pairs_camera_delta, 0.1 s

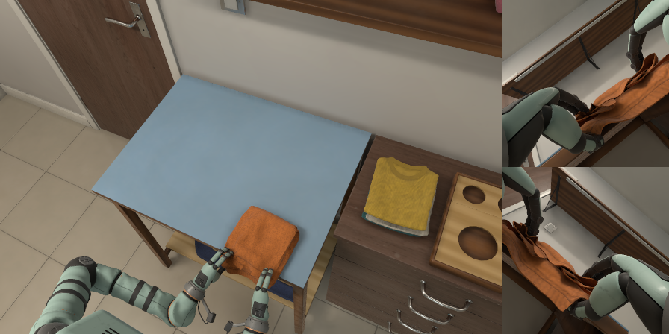R 45 310 1147, 30 -55 78, 9 -80 -60, 32, tips 13 18 104, 18 62 105, 4 63 105. L -66 267 1188, 65 -40 65, -12 79 61, 33, tips 13 -16 105, 18 -62 105, 4 -62 106. Base. Camera 1125, -10 -55 -83

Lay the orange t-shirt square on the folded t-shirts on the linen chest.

R: position x=+0 y=-1 z=-3 rotation rx=-2.2 ry=-0.9 rz=+0.9 grip=-7 thumb thumb_x=+0 thumb_y=+2 thumb_z=+0 index index_x=+0 index_y=-4 index_z=+0 middle middle_x=+0 middle_y=-5 middle_z=+0 | L: position x=+0 y=-1 z=-3 rotation rx=-2.2 ry=-0.9 rz=+0.9 grip=-9 thumb thumb_x=+0 thumb_y=-4 thumb_z=+0 index index_x=+0 index_y=+5 index_z=+0 middle middle_x=+0 middle_y=+6 middle_z=+0 | base forward=+0 left=+0 turn_left=+0.0
